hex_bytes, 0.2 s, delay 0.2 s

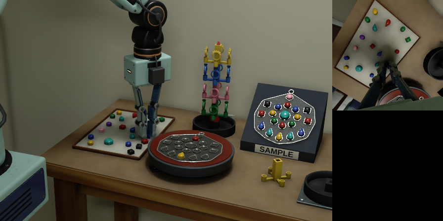R -37 547 1220, 0 100 0, 85 0 53, 12. Base. Camera 575, 1 38 93, 100 -2 0

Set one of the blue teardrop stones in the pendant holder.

7EC80476B7FF8006EFF08800800800
